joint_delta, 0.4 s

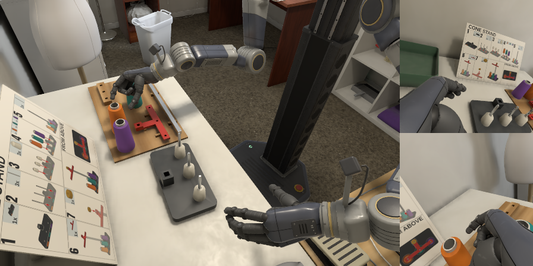R joints -43 20 47 90 -38 -47 91, 624 -219 120, 75 26 -61, 33 -95 0, 42, tips 15 8 125, 15 86 125, 6 43 74, -10 41 66, -21 39 59. L joints 65 65 -80 58 126 -62 -14, 573 298 170, -9 -82 -57, -99 11 0, 96, tips 15 12 123, 21 -106 124, 4 -106 125, -13 -107 122, -28 -104 102. Torso joints 608. Base. Camera 843 442 663, -44 -53 -72, -79 61 3

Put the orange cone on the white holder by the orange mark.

R522538498418460552531499t500500500i500500500m500500500r500500500l500500500 B500500500
